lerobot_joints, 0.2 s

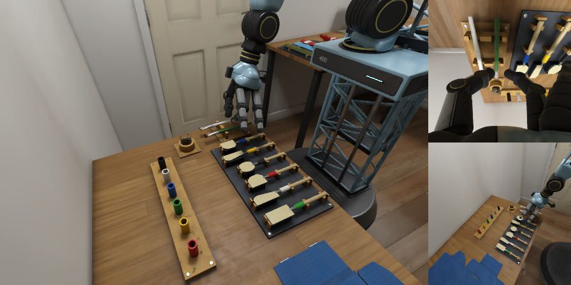R joints 18 26 13 139 -8 -4 -89, 569 -26 94, 34 6 -94, 0 100 7, 19, tips 0 -23 176, 30 123 158, 0 20 178, -30 123 158. Torso joints 491. Camera 861 539 495, -28 -72 -64, -92 40 -4
{"j1.pos": 17.5, "j2.pos": 25.5, "j3.pos": 12.7, "j4.pos": 139.3, "j5.pos": -7.8, "j6.pos": -3.9, "j7.pos": -88.6, "grip.pos": 13, "thumb_x.pos": 0.0, "thumb_y.pos": -22.5, "thumb_z.pos": 175.5, "index_x.pos": 30.3, "index_y.pos": 123.3, "index_z.pos": 158.3, "middle_x.pos": 0.0, "middle_y.pos": 19.9, "middle_z.pos": 178.1, "ring_x.pos": -30.3, "ring_y.pos": 123.3, "ring_z.pos": 158.3, "t1.pos": 491.3}

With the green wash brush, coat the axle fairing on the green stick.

{"j1.pos": 16.9, "j2.pos": 27.5, "j3.pos": 11.4, "j4.pos": 140.0, "j5.pos": -8.3, "j6.pos": -7.5, "j7.pos": -88.9, "grip.pos": 13, "thumb_x.pos": 0.0, "thumb_y.pos": -22.9, "thumb_z.pos": 175.7, "index_x.pos": 30.3, "index_y.pos": 124.8, "index_z.pos": 156.7, "middle_x.pos": 0.0, "middle_y.pos": 20.3, "middle_z.pos": 178.2, "ring_x.pos": -30.3, "ring_y.pos": 124.8, "ring_z.pos": 156.7, "t1.pos": 491.3}
